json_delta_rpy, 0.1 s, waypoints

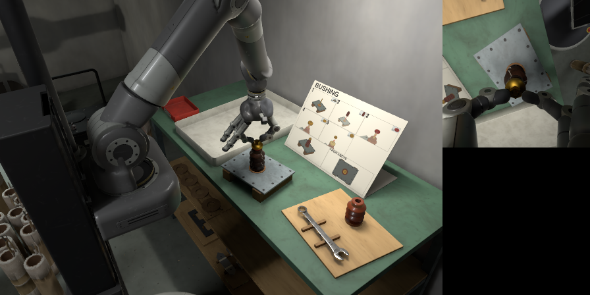R 536 203 179, 0 0 -100, -95 32 0, 19, tips 0 -22 158, 30 117 164, 0 20 160, -30 116 164. Base. Camera 12 -686 885, 32 75 -58, 90 -44 -6

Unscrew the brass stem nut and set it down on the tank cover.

{"arm": {"position": {"x": 1.1, "y": 1.8, "z": 0.0}, "rotation": {"roll": 0.0, "pitch": 0.0, "yaw": -36.8}, "grip": 0.13, "thumb": {"thumb_x": 0.0, "thumb_y": -0.6, "thumb_z": 0.0}, "index": {"index_x": 0.0, "index_y": 9.0, "index_z": -7.8}, "middle": {"middle_x": 0.0, "middle_y": 0.3, "middle_z": -0.1}, "ring": {"ring_x": 0.0, "ring_y": 8.0, "ring_z": -7.0}}, "base": {"forward": 0.2, "left": 0.0, "turn_left": 0.0}}
